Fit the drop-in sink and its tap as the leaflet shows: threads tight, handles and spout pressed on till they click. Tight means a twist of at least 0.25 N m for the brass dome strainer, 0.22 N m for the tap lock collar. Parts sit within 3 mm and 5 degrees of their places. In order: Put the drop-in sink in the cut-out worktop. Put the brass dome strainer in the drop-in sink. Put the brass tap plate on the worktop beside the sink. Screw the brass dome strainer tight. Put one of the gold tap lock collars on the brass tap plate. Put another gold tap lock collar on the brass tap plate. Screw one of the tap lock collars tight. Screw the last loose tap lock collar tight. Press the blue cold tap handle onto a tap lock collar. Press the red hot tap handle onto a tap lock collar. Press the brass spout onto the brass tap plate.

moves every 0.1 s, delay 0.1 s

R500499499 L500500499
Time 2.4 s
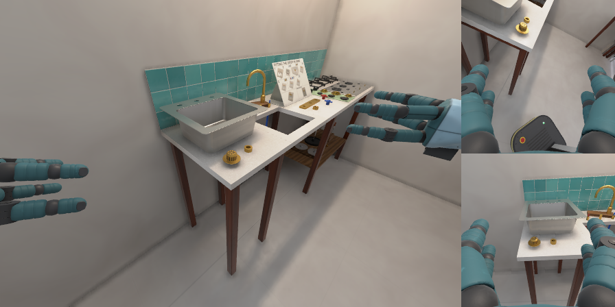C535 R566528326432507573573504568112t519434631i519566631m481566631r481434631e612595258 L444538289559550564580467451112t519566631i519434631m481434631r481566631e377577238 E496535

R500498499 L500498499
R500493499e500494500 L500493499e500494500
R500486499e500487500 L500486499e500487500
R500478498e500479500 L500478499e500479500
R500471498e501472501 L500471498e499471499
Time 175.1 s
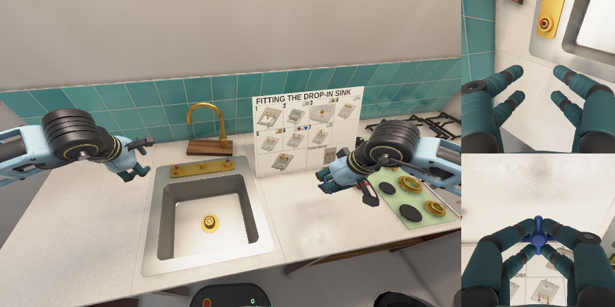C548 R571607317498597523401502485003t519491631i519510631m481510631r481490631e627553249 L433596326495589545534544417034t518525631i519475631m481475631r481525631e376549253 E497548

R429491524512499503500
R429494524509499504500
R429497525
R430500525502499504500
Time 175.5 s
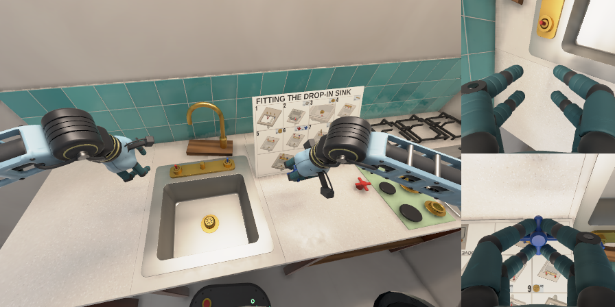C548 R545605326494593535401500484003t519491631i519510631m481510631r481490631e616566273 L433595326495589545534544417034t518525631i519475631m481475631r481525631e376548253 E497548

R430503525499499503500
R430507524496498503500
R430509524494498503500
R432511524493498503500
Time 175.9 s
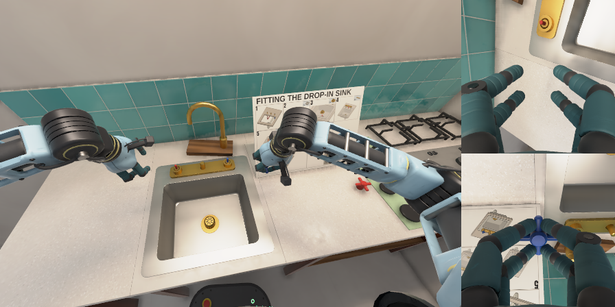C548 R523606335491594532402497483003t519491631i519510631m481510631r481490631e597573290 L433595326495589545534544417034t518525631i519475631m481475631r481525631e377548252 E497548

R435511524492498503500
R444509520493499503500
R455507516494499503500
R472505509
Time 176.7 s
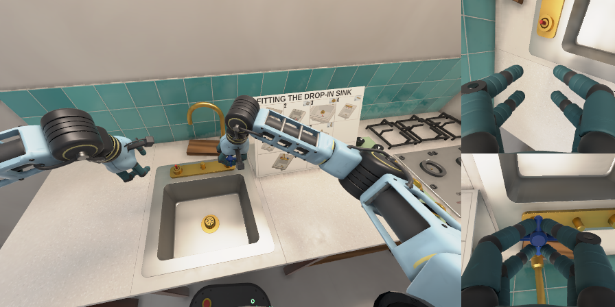C548 R500610343487597523402491482003t519491631i519510631m481510631r481490631e575574299 L433595326496589545534544417034t518525631i519475631m481475631r481525631e377548252 E497548

hold
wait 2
R502499500
R503499500
hold
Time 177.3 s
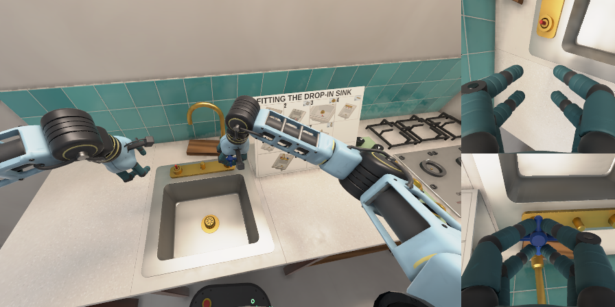C548 R501610343487597523402491482003t519491631i519510631m481510631r481490631e575574299 L433595326496589545534544417034t518525631i519475631m481475631r481525631e377548252 E497548

hold
hold
R499501505497500498500
R497502513493500496500
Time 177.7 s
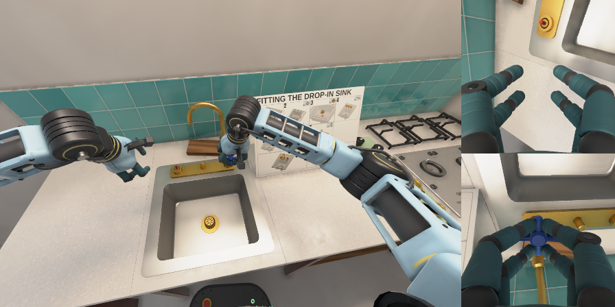C548 R501610343487597523402491482003t519491631i519510631m481510631r481490631e576574299 L433595326496589545534544417034t518525631i519475631m481475631r481525631e377548252 E497548

R495503523488500494500
R493504529485500492500
R493508529485500492500
R494511525487500493500
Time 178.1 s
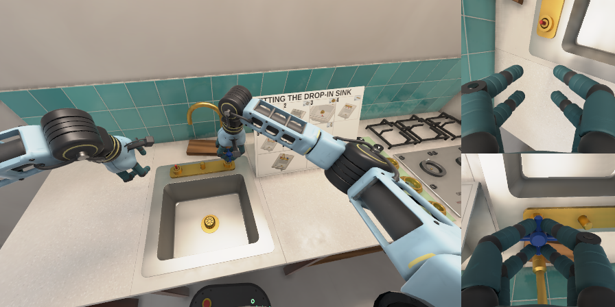C548 R499612351495600507402497483003t519491631i519510631m481510631r481490631e563569302 L433596326495589545534544417034t518525631i519475631m481475631r481525631e377548252 E497548

R497514517491500496500
R499516510495500497500
R501517504t500507497i500486493m500487494
R501516501
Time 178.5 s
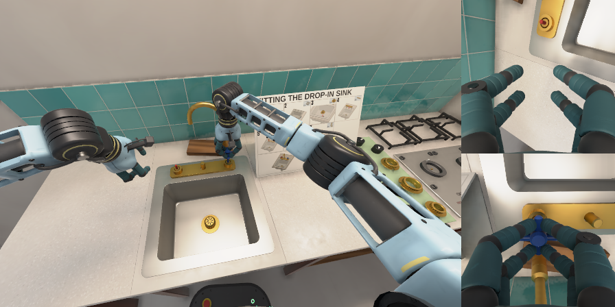C548 R498616356499600499401499483003t519491631i519510631m481510631r481490631e554567303 L433596326496589545534544417034t518525631i519475631m481475631r481525631e377548252 E497548

R502511499
R501506499
hold
hold
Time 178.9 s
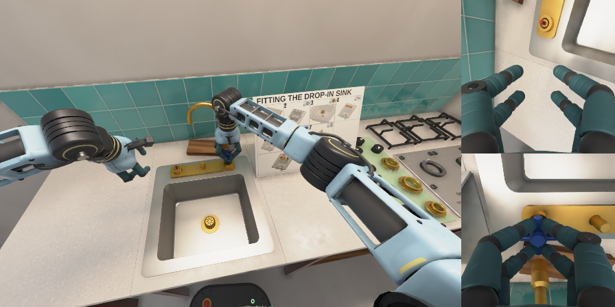C548 R498620356500600499402500483003t519490631i519510631m481510631r481490631e552568302 L433595326496589545534544417034t518525631i519475631m481475631r481525631e377548252 E497548

hold
R501504499t500510496i500484492m500485493r500515493
R501510499t500516493i500476486m500476487r500523487
R501514498t500518491i500473483m500473484r500526484
R501516498r500527484
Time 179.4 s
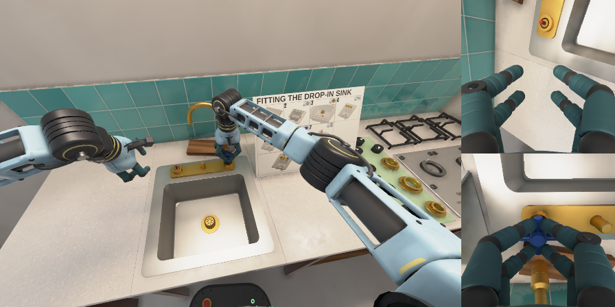C548 R498622356500600499401500483002t519491630i519510631m481509631r481491631e552569302 L433595326496589545534544417034t518525631i519475631m481475631r481525631e377548252 E497548

R501516499
R501520499i500473484
R501520499t500518491
R501518499
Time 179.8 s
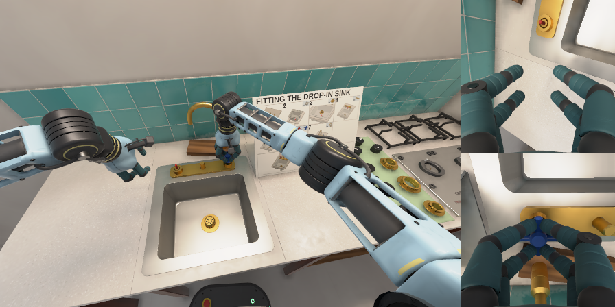C548 R498623358500600500402500483002t519491630i519510630m481509630r481491630e551569304 L433595327495589546534544417034t518525631i519475631m481475631r481525631e377549254 E497548

R501514500
R501509500
R501505499
R501503499
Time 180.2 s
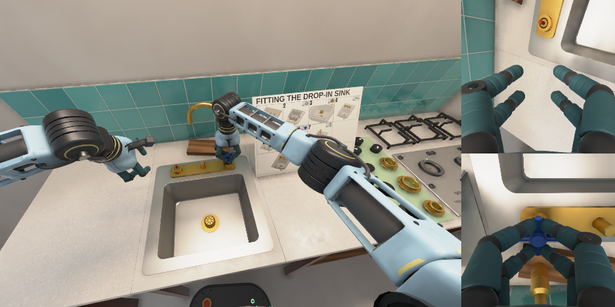C548 R498623357500600500402500483002t519491630i519510630m481509630r481491630e551569304 L433596327496589545534544417034t518525631i519475631m481475631r481525631e377549254 E497548

R501502499
hold
hold
hold
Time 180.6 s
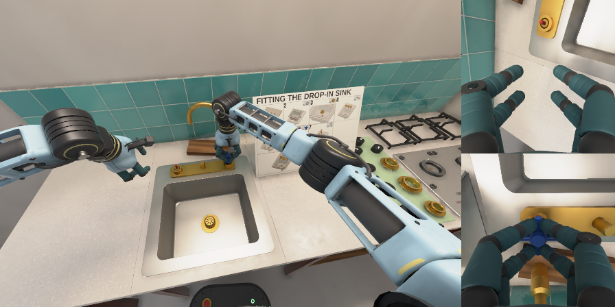C548 R498623357500600499401500483002t519492630i519509630m481509630r481491630e552569303 L433595327496589545534544417034t518525631i519475631m481475631r481525631e377548253 E497548

R501501499t500515492i500476487m500477487r500524487
R501500499t500514493i500479489m500480489r500521489
R501498499t500513494i500480490m500481490r500520490
R501496499t500512495i500481491m500482491r500518491
Rt500511495i500482491m500483492
R501496499i500483492m500484492r500517492
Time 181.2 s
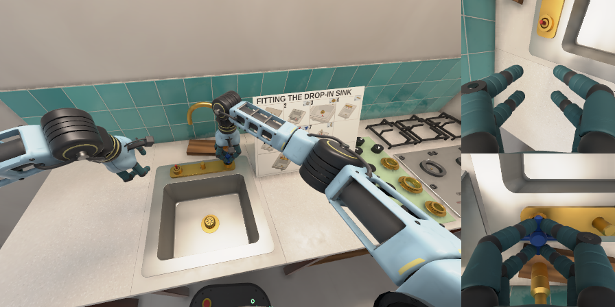C548 R498622356500600499402500483002t519491630i519510631m481509630r481491630e552569302 L433595326496589545534544417034t518525631i519475631m481475631r481525631e377548252 E497548

hold
Rt500510495r500516492
hold
Rt500510496i500484492m500485493r500515493
E492498
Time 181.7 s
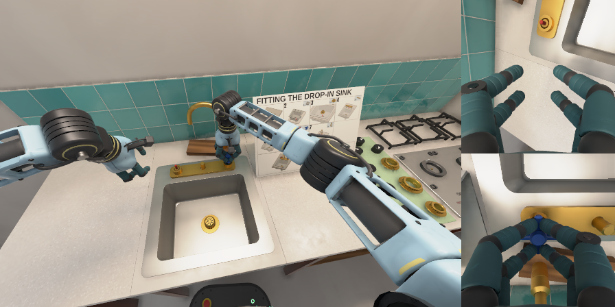C548 R498622356500600499401500483001t519492630i519509631m481509630r481491630e552569302 L433595326496589545534544417034t518525631i519475631m481475631r481525631e377548252 E497548

E470493
Rt500508497i500487494m500487494r500513494 E437487
Rt500504498i500493497m500493497r500508496 E403480
Rt500505498i500491496m500492496r500509496 E378475
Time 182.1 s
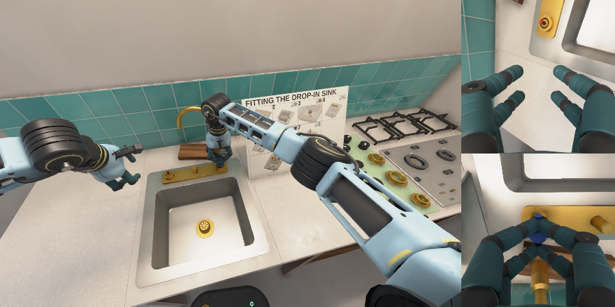C546 R479622354500600499405500468000t519494629i519506629m481505629r481494629e541569309 L420596315489589544546544423034t518525631i519475631m481475631r481525631e375549233 E489546

Rt500506497i500490495m500490495r500511495 E366472
Rt500507497i500488495m500489495r500512494 E370473
E389477
Ri500489494 E423484
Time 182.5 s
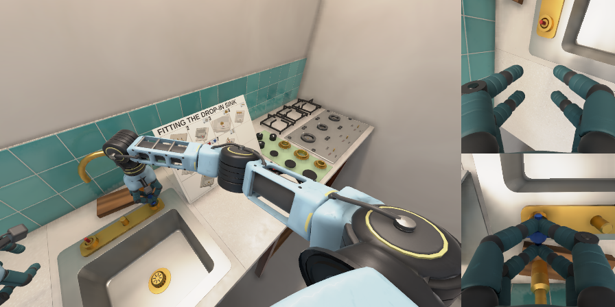C540 R417624323500600499435500424000t519494629i519506629m481505629r481494629e494572317 L387599259468589532579544458034t518525631i519475631m481475631r481525631e391552166 E458540

Rt500506497m500490495r500511494
Ri500490494
Rm500491494
Rt500505496r500510494
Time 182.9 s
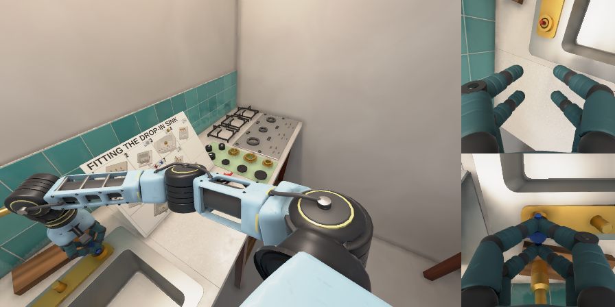C538 R400625304501600499452500413000t519494629i519506629m481505629r481494629e476572313 L383600235462589525586544474034t518525631i519475631m481475631r481525631e405553145 E446538

Rt500505497i500491495
Rt500504497m500492495
Ri500492495r500509495
Rt500502498i500494496m500495496r500506496
R502501500499499500500t500494501i500505500m500504500r500496500
Rt500484503i500516503m500516503r500485503
Rt500482503i500519504m500519504r500481504
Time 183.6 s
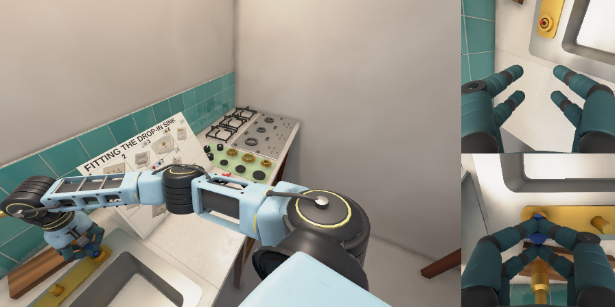C537 R400626304501600499452499412000t519491629i519507628m481507627r481493628e476573313 L383600235462589525586544475034t518525631i519475631m481475631r481525631e406553144 E446538

R502500500500500500500t500487502m500515503r500483503
Rt500495500i500508501r500492501
R502492500i500502500m500502500r500498500
R502481500t500501500r500501500
